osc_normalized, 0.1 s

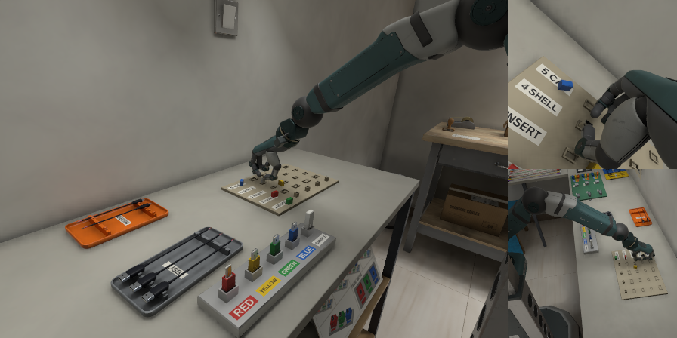R 24 -682 20, 0 0 -100, -7 -100 0, 6, tips 18 31 107, 18 62 108, 7 43 74. Base. Camera 619 -216 328, -72 -61 -35, -66 75 5

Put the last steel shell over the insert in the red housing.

[0.001, -0.001, -0.012, 0.000, 0.000, 0.000, 0.87, 0.000, 0.000, 0.000, 0.000, 0.000, 0.000, 0.000, 0.000, 0.000, 0.000, 0.000, 0.000]
